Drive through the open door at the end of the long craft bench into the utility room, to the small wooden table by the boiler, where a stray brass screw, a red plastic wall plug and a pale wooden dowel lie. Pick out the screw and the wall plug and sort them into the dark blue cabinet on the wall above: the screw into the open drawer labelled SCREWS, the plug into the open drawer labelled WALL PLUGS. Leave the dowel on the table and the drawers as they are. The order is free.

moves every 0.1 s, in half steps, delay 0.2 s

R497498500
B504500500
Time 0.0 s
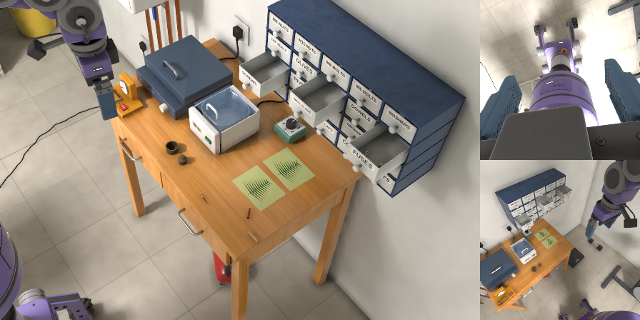C552 R435698442499600500543500410094e380631425

B514499500
R502498499 B528499500
B541498500
B551498499
B558498499
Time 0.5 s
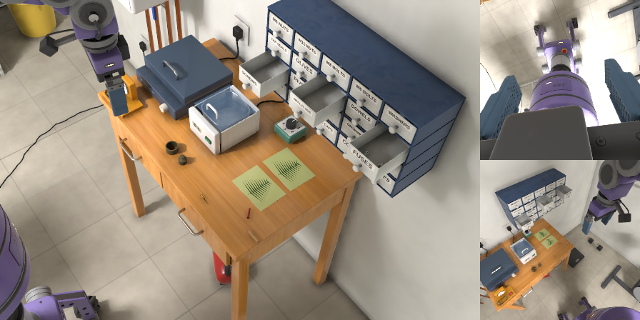C552 R445698446499600500543500410094e390631429

B562498500
B562498500
B557498499
B549498499
B539498500
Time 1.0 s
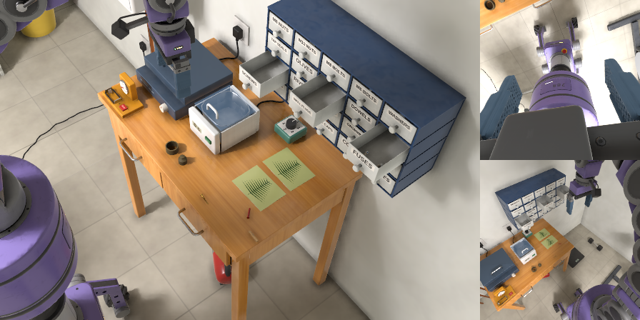C552 R474698458499600499543500410094e419631442

B526499500
B512500500
hold
hold
hold
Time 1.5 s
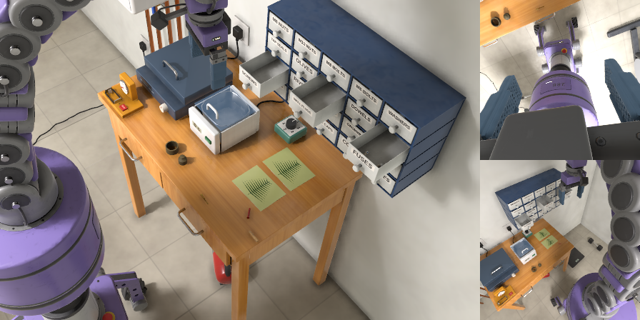C552 R485698463499600500543500410094e430631446

hold
hold
hold
R497508500500496500500
R497522502500490500495
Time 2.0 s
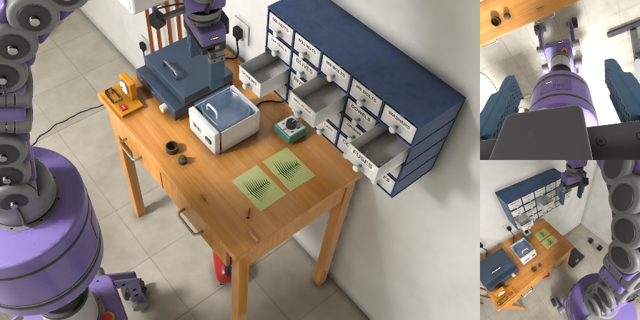C552 R485698463499600500543500410094e430631446

R496538505500484500500
R496552508500478500494
R494566509500472500500
R493576510502466499494
R493582510502464499500
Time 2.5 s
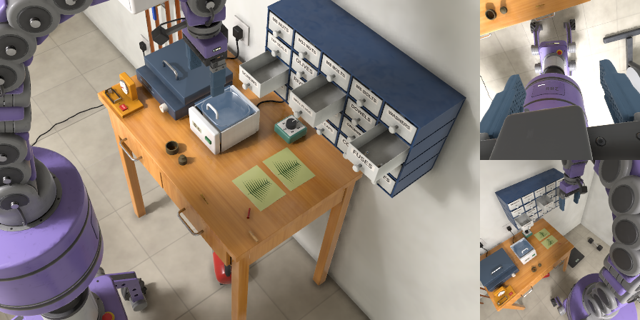C552 R484711465499600499557500418084e431634447

R494582512500464497495
R495582513500464497500
R492584513500464500494
R494584512500464500500
R494586512500462500495
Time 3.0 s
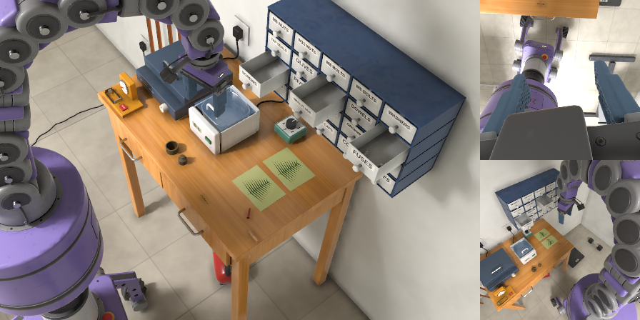C552 R483734468499600499581500442066e435642448

R493584515500462497500
R492584513500464497494
R494584512502464499500
R495586513502464499495
R494588512500464500500
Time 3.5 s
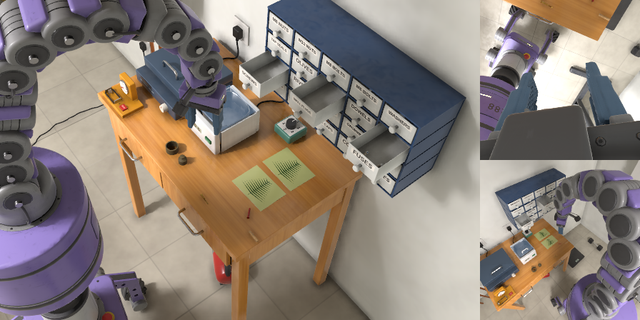C552 R481758472500600499596500473055e443654451

R494584512499464498495
R494584512502464499500
R492586513502464499494
R495584513502464499500
R494586512502464499495
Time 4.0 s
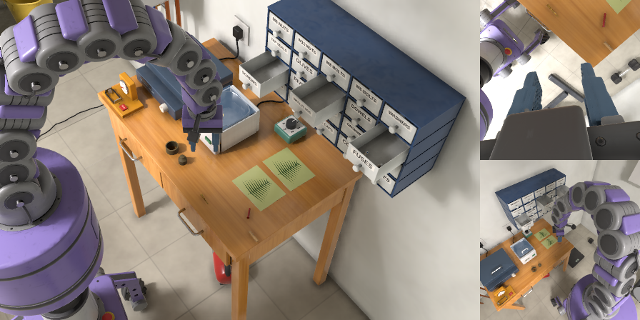C552 R480782476500600499600500507039e453668457

R494592512500464497500
R495594511500466497496
R495600511500470500500
R497600510502474499500
R496602505500478497500
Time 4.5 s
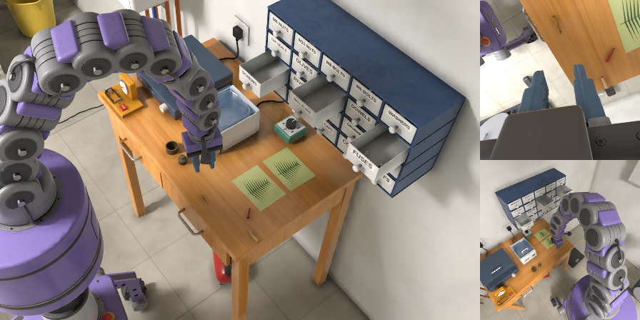C552 R479807480499600500593501538030e463688465

R498596504500484497500
R498586501502490499500
R501572502502496499497
R502558499500498497500
R500548497
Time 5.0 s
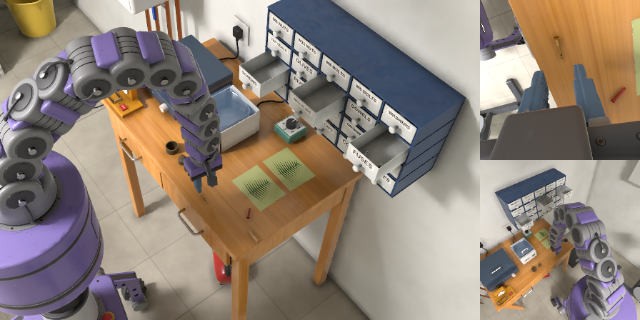C552 R478832481499600500587501550029e470710472

R500534497
R500520497
R498508497
R498502497
hold
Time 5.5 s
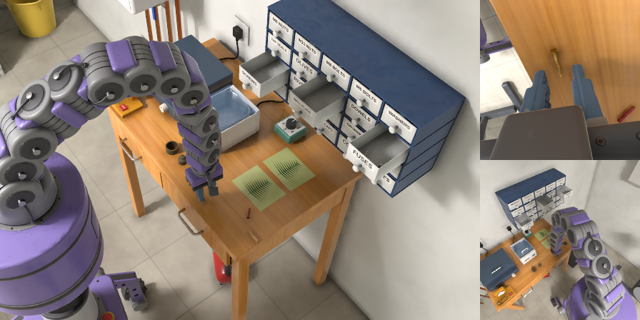C552 R478841481500600500586500550027e472718474

hold
hold
hold
R499496498
R498494497
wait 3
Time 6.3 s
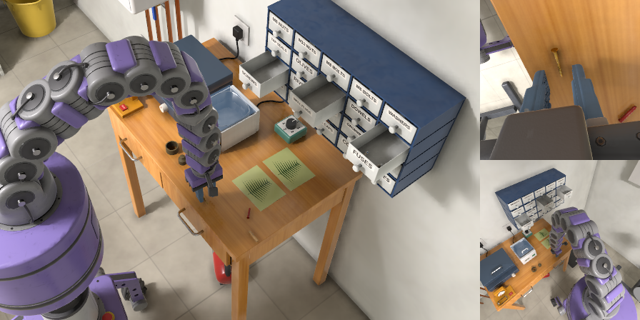C552 R478841481500600500586500550027e472718474

R498500501
R497504502500498500500
R497508502500496500497
R497508502
R497508502500498500497
R498508501
R499508498500500500497
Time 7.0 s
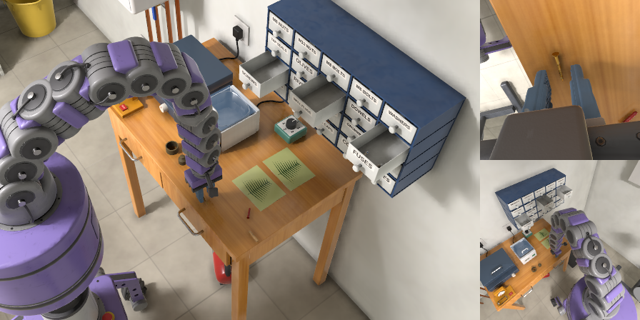C552 R477843482500600500585500552021e472720476

R500506497
R502506499
R500508500
R500508500
R499508498
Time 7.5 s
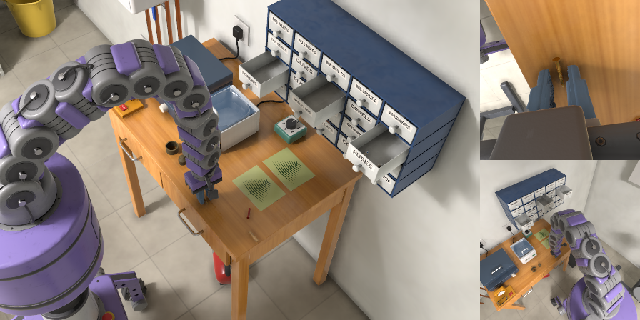C552 R477846482500600499585501552018e473723476

R499508498
R499510498
R499498498
hold
hold
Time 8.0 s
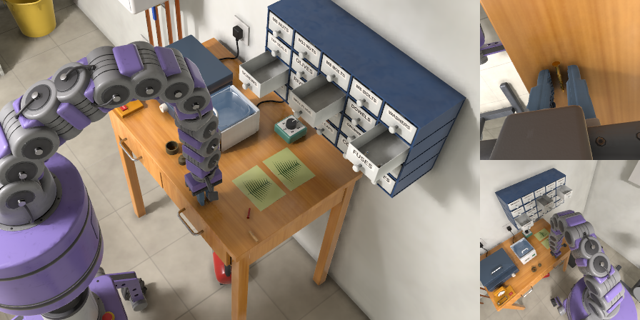C552 R477848482499600500585501552018e473724476

R499498498
hold
hold
R500496500
R500494500502500499497
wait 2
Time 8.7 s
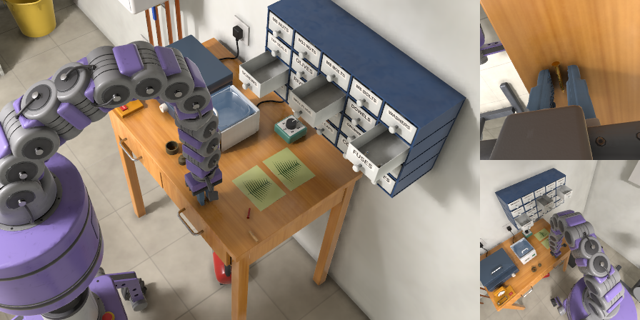C552 R477847482500600500585500552016e473724476

R499498498500500500497
hold
R499498498500500500497
hold
R499496498500500500497
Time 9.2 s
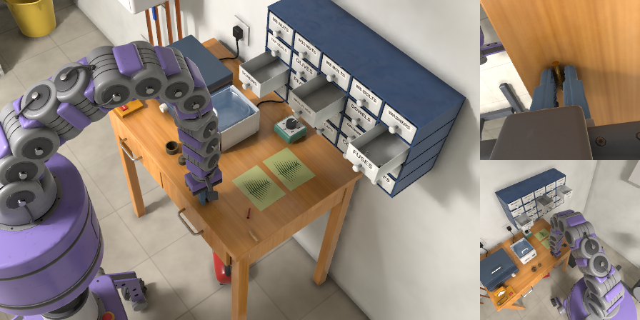C552 R477847482500600500585500552009e473724476

hold
hold
hold
R499492498
R499482498
R499468498
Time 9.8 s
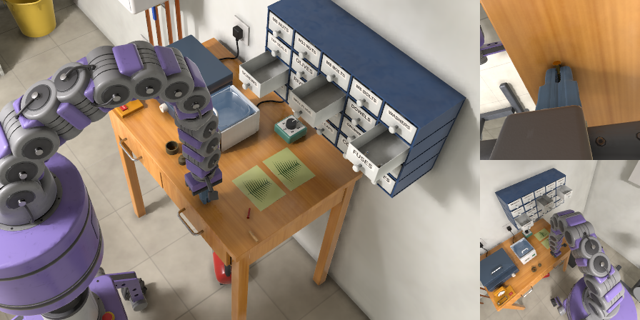C552 R477847482500600500585500552003e473723476

R499456498
R499452498
R496456498
R496464498
R499474498
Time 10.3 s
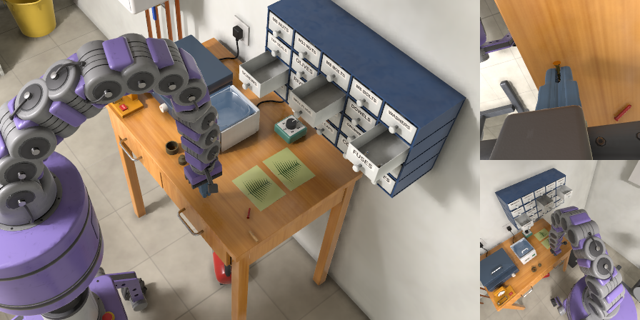C552 R477837482500600500585500552003e471714474

hold
R500496500
R499498498
hold
hold
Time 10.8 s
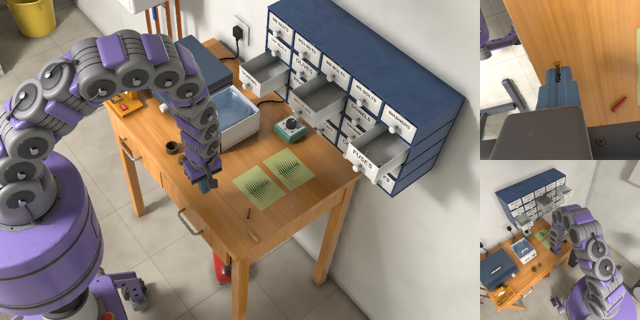C552 R477833482500600500585500552003e470711473

hold
R501486504501504502500
R503474510503508500500
R504460517504516502500
R505448521505522504500
R510434527507528503500
R513424535507532503500
